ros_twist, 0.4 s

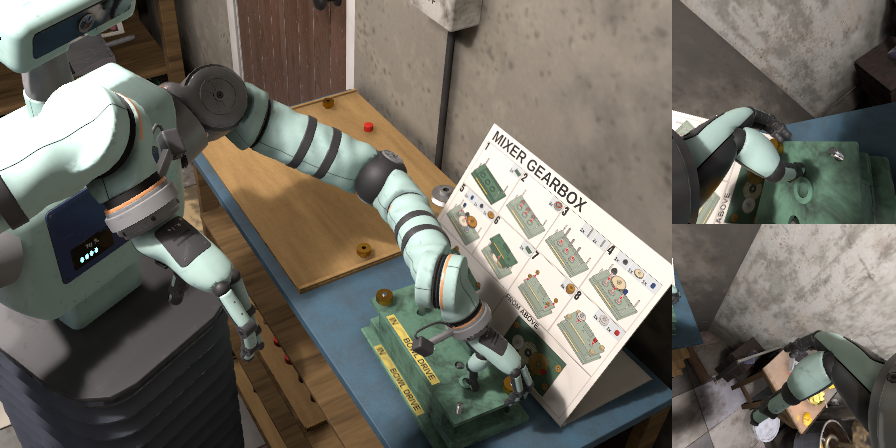R 433 -137 1311, 0 0 -100, 100 0 0, 81, tips 13 -10 103, 18 89 104, 3 90 105. L 587 228 935, 0 0 -100, -97 -25 0, 40, tips 13 -14 104, 20 -64 105, 6 -68 105. Base. Camera 817 -455 1848, -46 60 -65, 80 60 0

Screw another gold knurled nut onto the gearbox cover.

right_twist: {linear: {x: -0.002, y: -0.001, z: 0.001}, angular: {x: 0.00, y: 0.00, z: 0.00}}
right_gripper: {position: 0.081}
right_thumb: {thumb_x: 0.000, thumb_y: 0.000, thumb_z: 0.000}
right_index: {index_x: 0.000, index_y: 0.000, index_z: 0.000}
right_middle: {middle_x: 0.000, middle_y: 0.000, middle_z: 0.000}
left_twist: {linear: {x: -0.040, y: 0.024, z: 0.002}, angular: {x: 0.00, y: 0.00, z: 0.00}}
left_gripper: {position: 0.035}
left_thumb: {thumb_x: 0.000, thumb_y: 0.000, thumb_z: 0.000}
left_index: {index_x: 0.000, index_y: 0.000, index_z: 0.000}
left_middle: {middle_x: 0.000, middle_y: 0.005, middle_z: 0.001}
cmd_vel: {linear: {x: 0.000, y: 0.000}, angular: {z: 0.000}}
